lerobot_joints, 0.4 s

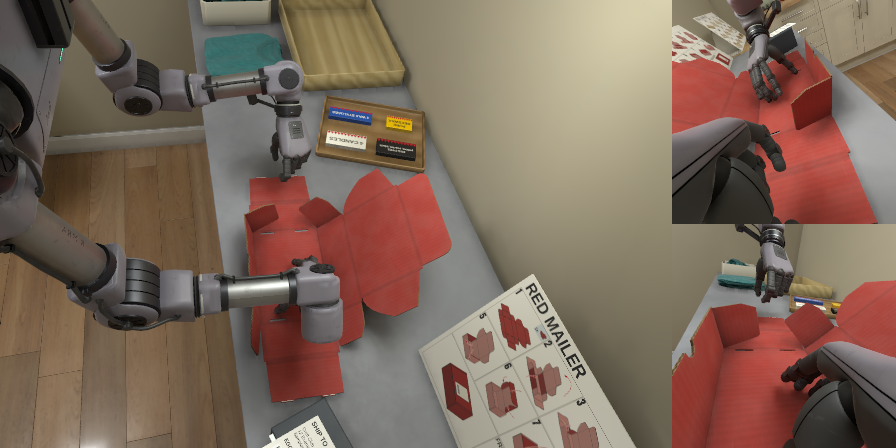R joints 12 -3 75 47 -87 -54, 416 -81 21, -36 31 -88, 49 86 10, 96, tips 15 -12 122, 26 104 125, 5 106 125, -16 107 121, -40 102 103. L joints 11 9 87 45 -96 -67, 427 224 57, -18 -1 -98, -25 97 3, 29, tips 16 -16 109, 24 -77 109, 5 -43 74, -11 -40 66, -27 -38 60. Torso joints 678. Base. Camera 301 -603 986, 20 56 -80, 98 -18 12
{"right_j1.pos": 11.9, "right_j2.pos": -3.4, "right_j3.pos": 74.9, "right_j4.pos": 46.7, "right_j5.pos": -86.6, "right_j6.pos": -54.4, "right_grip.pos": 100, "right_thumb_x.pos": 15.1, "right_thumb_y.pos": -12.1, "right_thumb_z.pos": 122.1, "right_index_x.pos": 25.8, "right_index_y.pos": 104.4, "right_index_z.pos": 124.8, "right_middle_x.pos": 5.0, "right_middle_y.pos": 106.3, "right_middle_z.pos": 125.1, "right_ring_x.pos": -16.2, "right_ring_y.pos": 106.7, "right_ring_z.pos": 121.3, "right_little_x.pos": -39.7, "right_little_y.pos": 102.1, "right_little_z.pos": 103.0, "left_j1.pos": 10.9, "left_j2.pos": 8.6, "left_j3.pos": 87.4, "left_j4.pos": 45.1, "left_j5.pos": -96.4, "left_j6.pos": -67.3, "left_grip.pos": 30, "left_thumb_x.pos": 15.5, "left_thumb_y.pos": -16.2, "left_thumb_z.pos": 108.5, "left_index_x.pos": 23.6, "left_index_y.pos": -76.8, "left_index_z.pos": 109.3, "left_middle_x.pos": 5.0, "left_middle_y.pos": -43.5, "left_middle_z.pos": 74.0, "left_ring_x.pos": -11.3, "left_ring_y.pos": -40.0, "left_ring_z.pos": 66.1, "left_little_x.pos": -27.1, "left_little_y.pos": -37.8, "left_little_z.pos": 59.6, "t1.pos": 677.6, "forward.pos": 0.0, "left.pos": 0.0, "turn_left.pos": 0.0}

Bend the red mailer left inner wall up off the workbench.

{"right_j1.pos": 11.6, "right_j2.pos": -3.1, "right_j3.pos": 73.5, "right_j4.pos": 47.6, "right_j5.pos": -85.5, "right_j6.pos": -55.3, "right_grip.pos": 91, "right_thumb_x.pos": 8.8, "right_thumb_y.pos": -6.7, "right_thumb_z.pos": 122.3, "right_index_x.pos": 26.1, "right_index_y.pos": 104.9, "right_index_z.pos": 124.6, "right_middle_x.pos": 5.0, "right_middle_y.pos": 105.9, "right_middle_z.pos": 125.0, "right_ring_x.pos": -15.2, "right_ring_y.pos": 100.7, "right_ring_z.pos": 123.3, "right_little_x.pos": -39.9, "right_little_y.pos": 101.2, "right_little_z.pos": 103.1, "left_j1.pos": 10.7, "left_j2.pos": 10.7, "left_j3.pos": 84.4, "left_j4.pos": 50.0, "left_j5.pos": -94.8, "left_j6.pos": -85.2, "left_grip.pos": 30, "left_thumb_x.pos": 15.6, "left_thumb_y.pos": -15.9, "left_thumb_z.pos": 108.6, "left_index_x.pos": 23.3, "left_index_y.pos": -76.9, "left_index_z.pos": 109.4, "left_middle_x.pos": 5.0, "left_middle_y.pos": -43.5, "left_middle_z.pos": 74.2, "left_ring_x.pos": -11.3, "left_ring_y.pos": -39.9, "left_ring_z.pos": 66.2, "left_little_x.pos": -27.1, "left_little_y.pos": -37.8, "left_little_z.pos": 59.7, "t1.pos": 676.7, "forward.pos": 0.0, "left.pos": 0.0, "turn_left.pos": 0.0}
